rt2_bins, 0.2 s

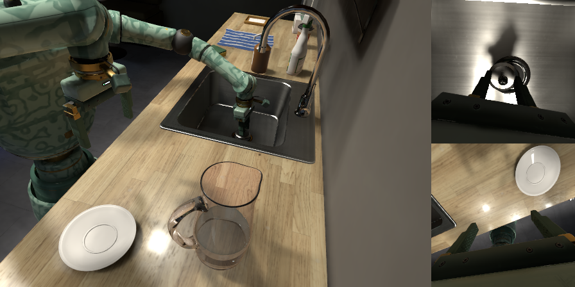R 504 -122 358, 0 0 -100, 0 -100 0, 110. L 622 452 29, 14 0 -99, 1 -100 0, 46. Camera 887 -417 701, -31 69 -65, 88 47 7

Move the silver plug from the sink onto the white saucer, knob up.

0 128 128 128 128 128 128 0 128 128 127 128 128 128 242
